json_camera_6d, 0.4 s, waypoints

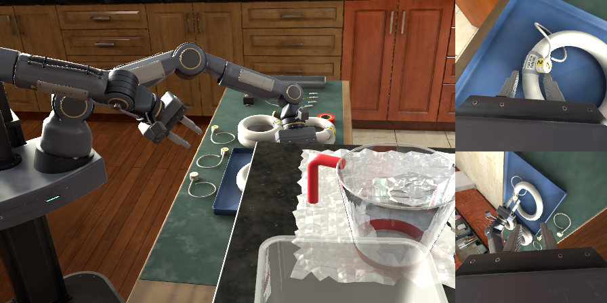R -89 -36 1263, 62 43 66, -66 74 14, 34. L 210 55 1507, 12 98 -16, -99 10 -14, 46. Camera 824, -6 -87 -49
{"right": {"position": [-0.089, -0.036, 1.263], "rotation": [0.427, 0.517, -0.742, -0.656, 0.742, 0.140], "gripper": 0.034}, "left": {"position": [0.210, 0.055, 1.507], "rotation": [0.118, -0.179, -0.977, -0.985, 0.101, -0.137], "gripper": 0.046}}

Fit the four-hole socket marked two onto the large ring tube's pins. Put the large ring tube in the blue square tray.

{"right": {"position": [-0.089, -0.036, 1.263], "rotation": [0.427, 0.516, -0.743, -0.653, 0.744, 0.141], "gripper": 0.034}, "left": {"position": [0.203, -0.002, 1.517], "rotation": [0.119, -0.187, -0.975, -0.984, 0.106, -0.140], "gripper": 0.046}}
